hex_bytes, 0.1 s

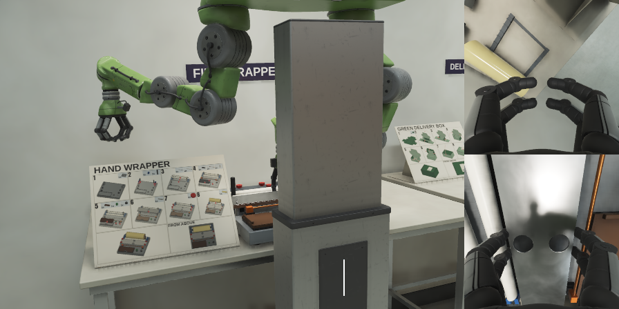R 180 366 1368, 1 100 1, 30 1 -95, 100, tips 19 -59 148, 18 57 147, -18 57 147, -18 -59 147. L -425 151 1367, 0 100 0, -60 0 -80, 14, tips 18 15 131, 18 -15 131, -18 -15 130, -18 15 131. Base. Camera 462, -1 15 99, 100 4 0

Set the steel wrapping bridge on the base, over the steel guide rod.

8008008008008008002DF8007BC7F98008627F980085C7F880079C7F7800800800800800800E41800800800800800800800800800800800800800800800
